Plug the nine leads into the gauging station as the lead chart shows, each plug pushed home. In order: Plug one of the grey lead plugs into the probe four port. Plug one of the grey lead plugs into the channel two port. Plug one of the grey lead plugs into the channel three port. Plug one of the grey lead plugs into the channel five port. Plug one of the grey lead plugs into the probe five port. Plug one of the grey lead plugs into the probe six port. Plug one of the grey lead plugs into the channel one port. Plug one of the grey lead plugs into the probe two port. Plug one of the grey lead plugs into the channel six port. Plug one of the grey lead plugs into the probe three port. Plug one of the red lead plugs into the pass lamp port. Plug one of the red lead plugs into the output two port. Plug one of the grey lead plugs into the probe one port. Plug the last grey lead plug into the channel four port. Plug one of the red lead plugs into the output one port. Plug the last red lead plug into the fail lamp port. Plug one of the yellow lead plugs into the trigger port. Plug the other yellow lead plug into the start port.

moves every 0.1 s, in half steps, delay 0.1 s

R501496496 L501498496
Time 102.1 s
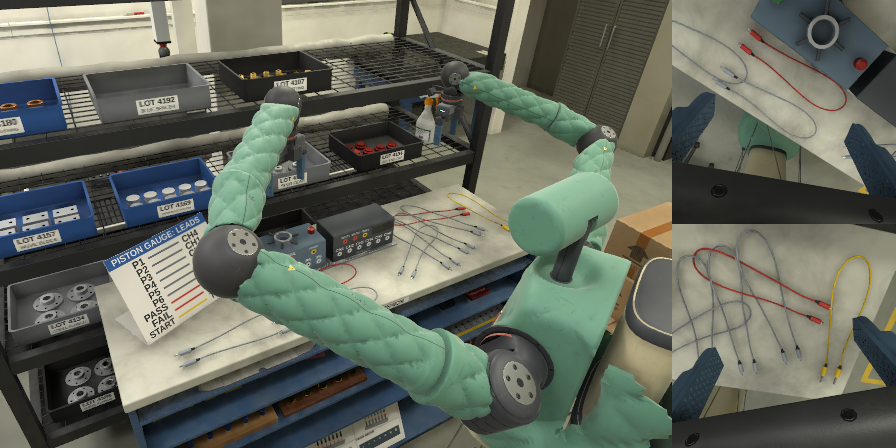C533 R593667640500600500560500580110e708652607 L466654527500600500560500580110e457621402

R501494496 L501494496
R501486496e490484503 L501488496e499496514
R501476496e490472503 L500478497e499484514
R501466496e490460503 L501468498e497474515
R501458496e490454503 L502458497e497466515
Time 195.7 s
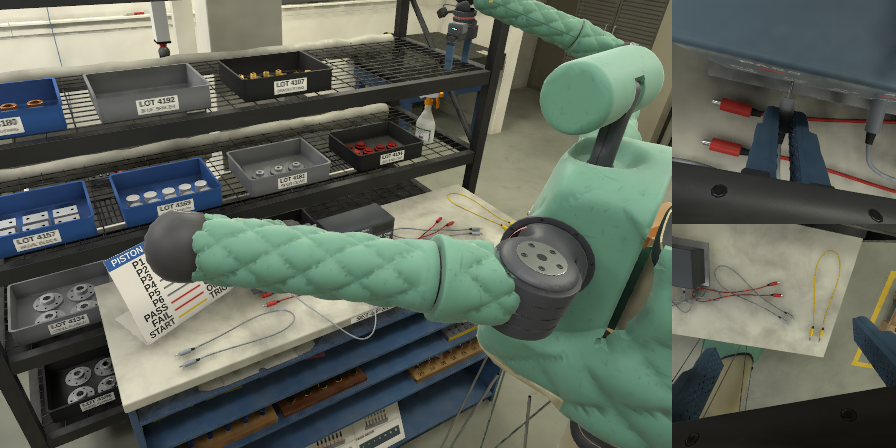C533 R593604640500600500560500580110e708590607 L460731522483594529586500551011e440613402

hold
hold
hold
L495498506
L490498512
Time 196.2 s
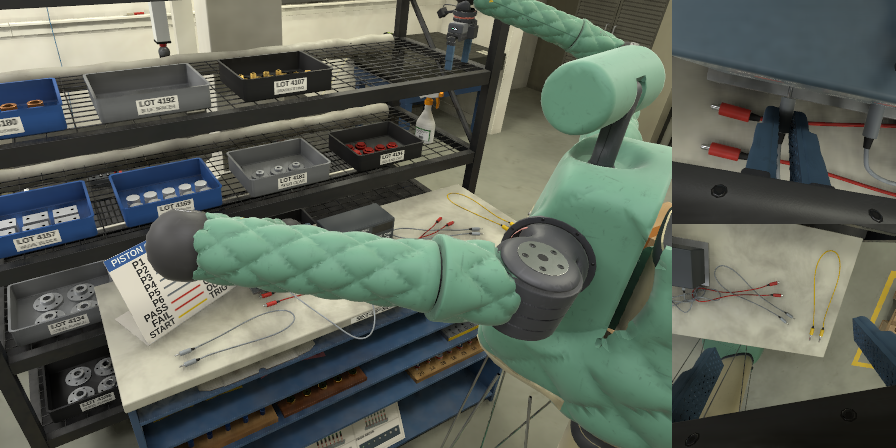C533 R593604640500600500560500580110e708590607 L460731523483594529586500551011e440613402

L486498517
L486498517
L489498514
hold
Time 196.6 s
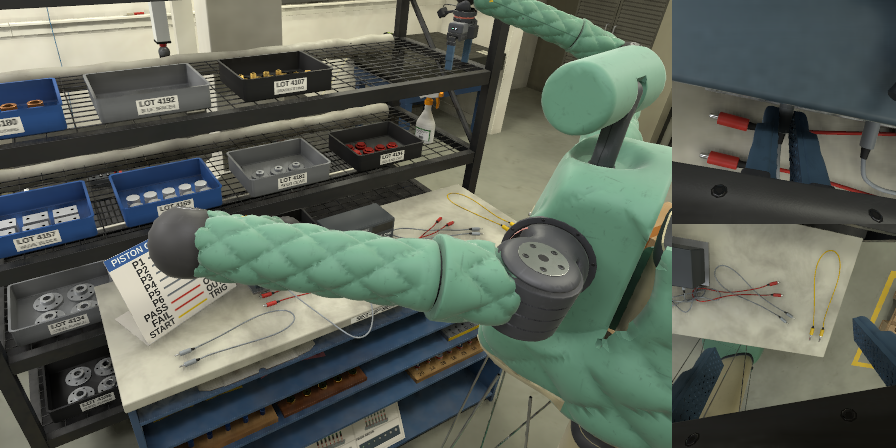C533 R593604639500600500560500580110e708590607 L459731525484595528586500551011e440613405

hold
hold
hold
L495498503
L498498499504500501513
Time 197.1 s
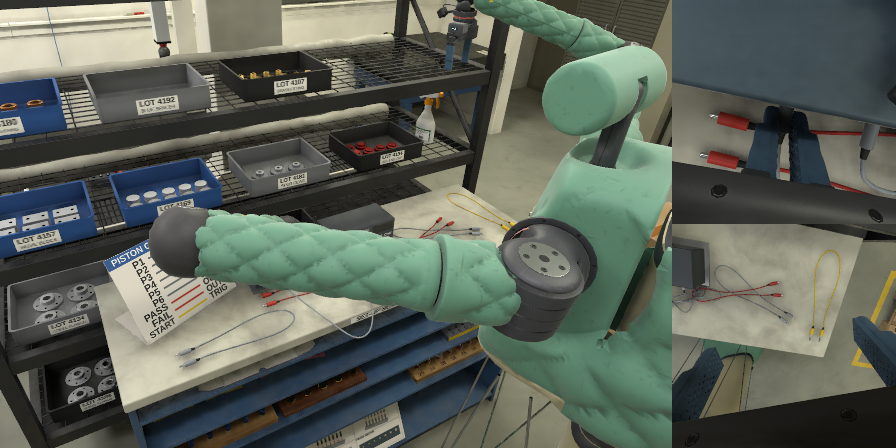C533 R593604640500600500560500580110e708590607 L459731525483595528586500551011e440613405

L500498497
L500498497
hold
hold
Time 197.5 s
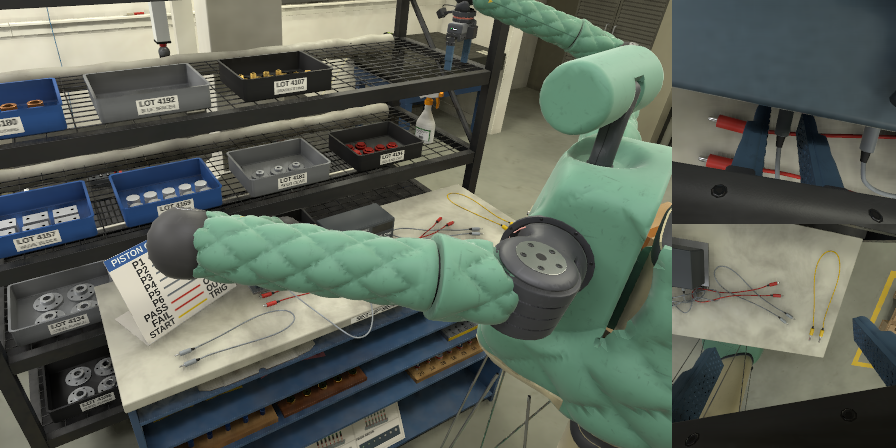C533 R592604640500600500560500580110e708590607 L458731525483594529586499551024e440613404

hold
hold
hold
hold
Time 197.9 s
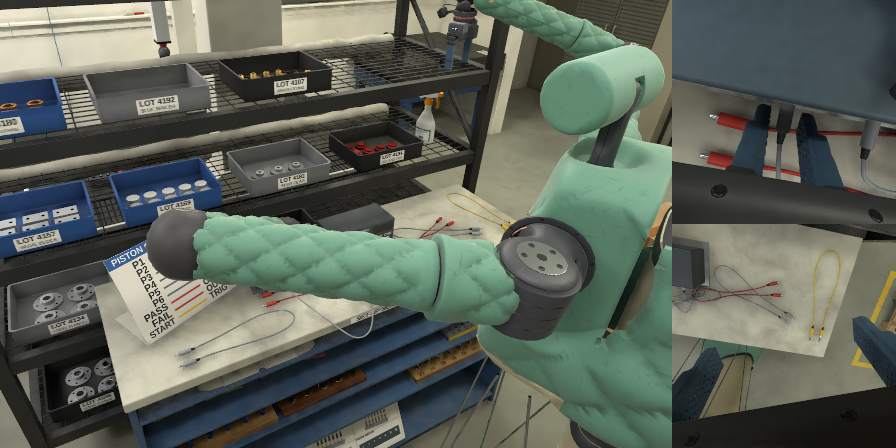C533 R593604640500600500560500580110e708590607 L458731525483594529586499551024e440613403

R505514491500506500460e495512506 L504482493
R510536485500512500460e498540512 L507460485500498500500
R518566478502524501460e510570513 L513432472497490500500e506460487
R526588472502536501460e519584508 L520412460496478499500e507450479
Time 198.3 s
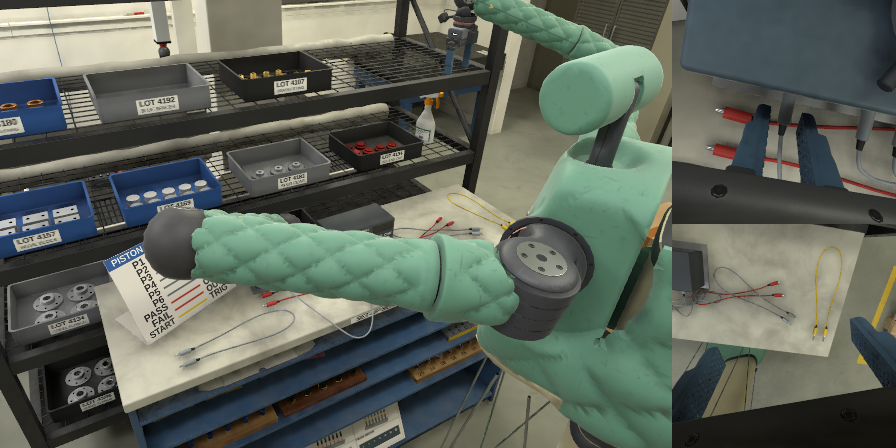C533 R594611638500600500567500575084e710599608 L460724522483594528585500553024e440609400

R531604469502548501460 L526402446497464497500e507448467
R531610466502556501466 L529402433495452496500e508452462
R526606465502562501500 L528408428494448495500e510452466
R525602466502564501500 L527414432492450494500
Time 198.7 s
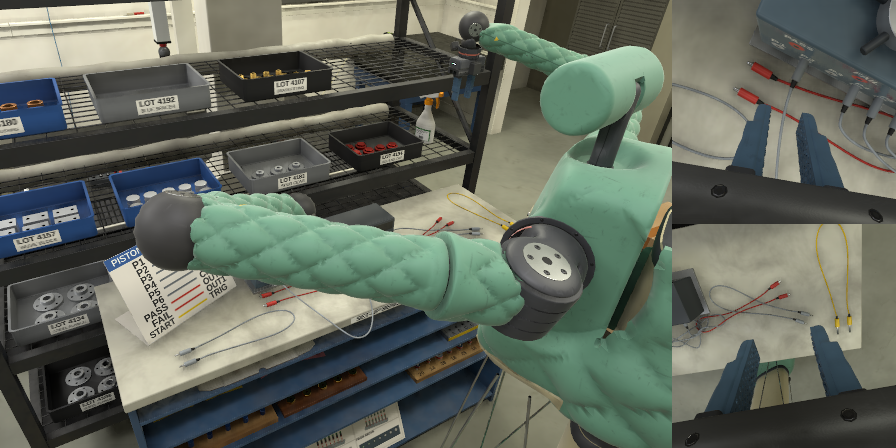C533 R600631633499600501587500550036e717613607 L465707512478595521569500573024e441600393

R525602469502568501500 L524424439495458493500
R526602472500570500500 L521436450497470495500
R526598472501570498500 L515454463497480497500
R524596471503572500500 L510468475498488499500
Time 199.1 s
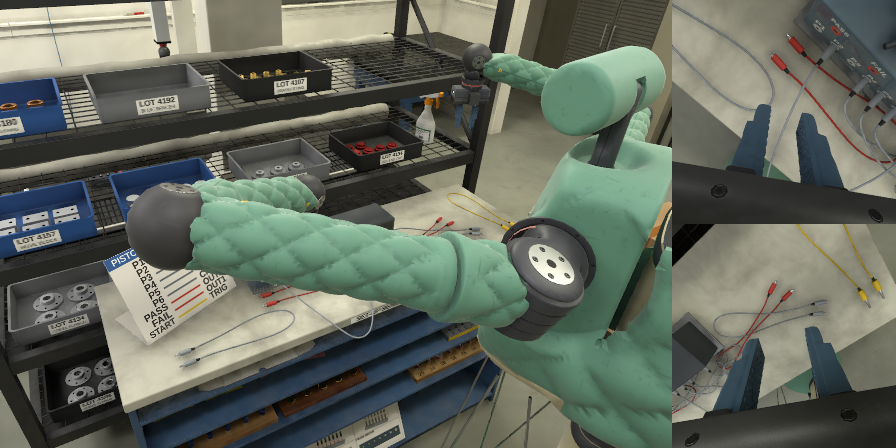C533 R604652627500600502600500504036e724628603 L469692501477596513548500588024e444592384

R524594471503572500500 L506484487
R524592471502570501500e522538479
R525594469503570500500e519540480
R525596469503570500500e519532480
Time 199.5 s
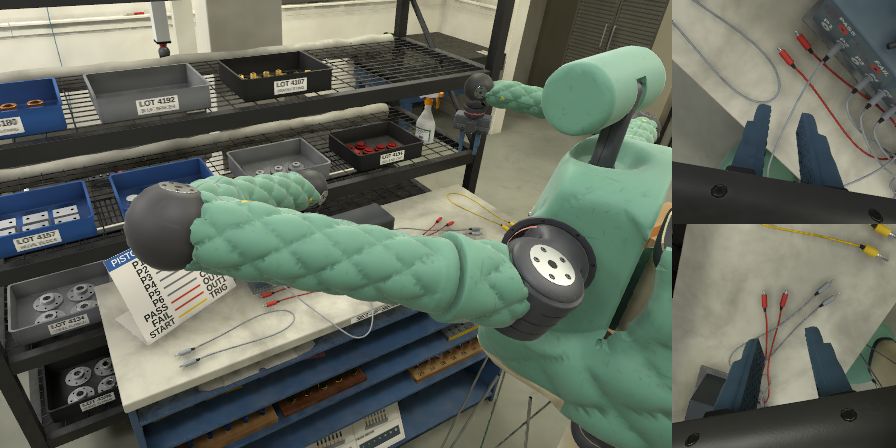C533 R609672622502600504589500455036e730637597 L470690499477597512545500590024e444590381

R527600470501570498500e515526481
R527600470501568498500e514522483
R527604468501568498500e514522483
R528606466501566498500e514518483
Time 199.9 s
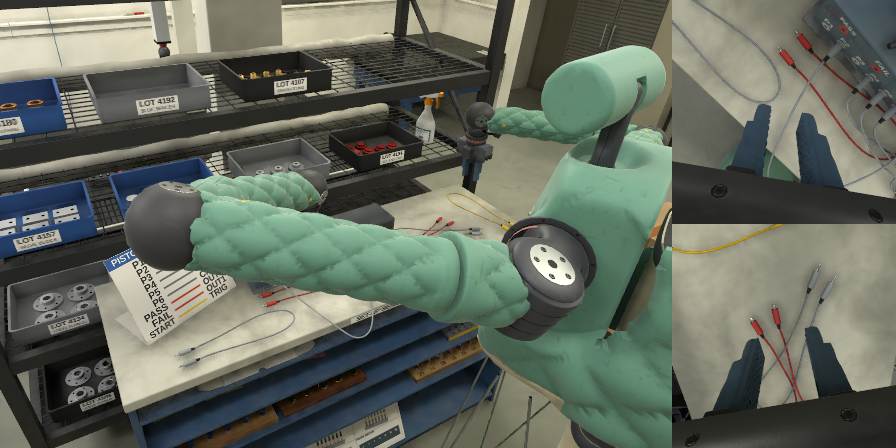C533 R615694616505600503557500418036e735646592 L470690499477597511545500590024e444590381

R528608469501560498500e513516485
R527606470500552500500
R522594474500540500500e503480503
R517580480500530500500e494456516
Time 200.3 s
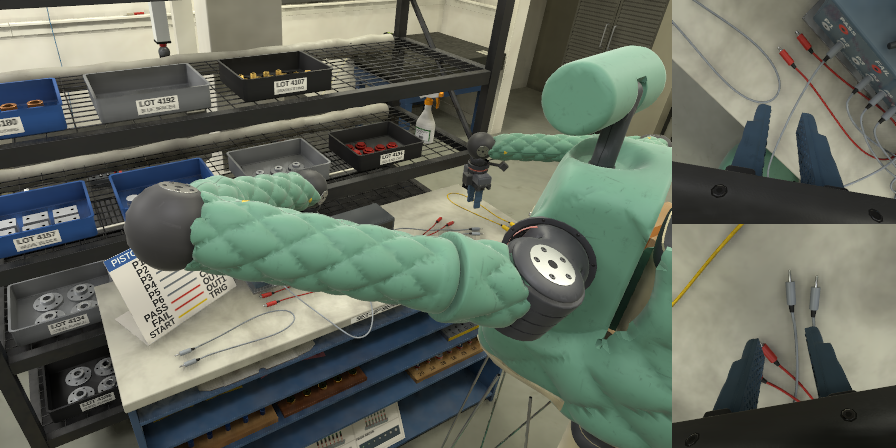C533 R620719610507600500517499401036e740650586 L470690499477597511545500589024e444590382

R510558488501516498500e486446527
R504536493502506501500e477452528
R501516496
R500502497500500500500
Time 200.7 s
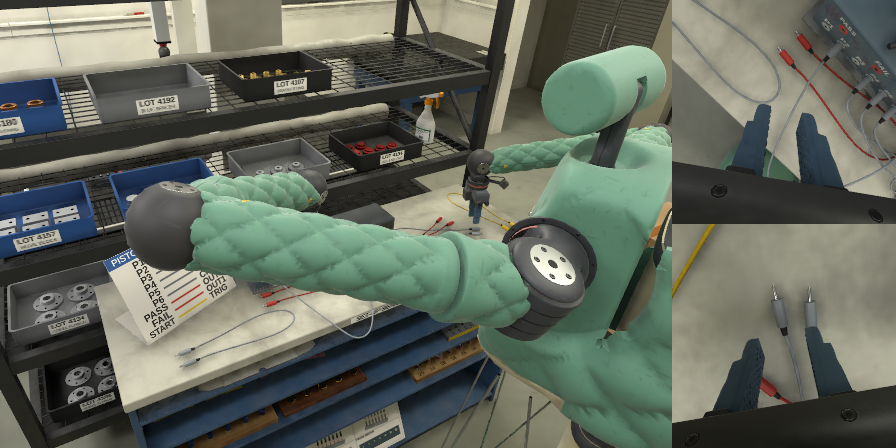C533 R622728608507600500509500400036e739643589 L470690499477597511545500589024e444590382

L501496496
hold
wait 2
R501494496
hold
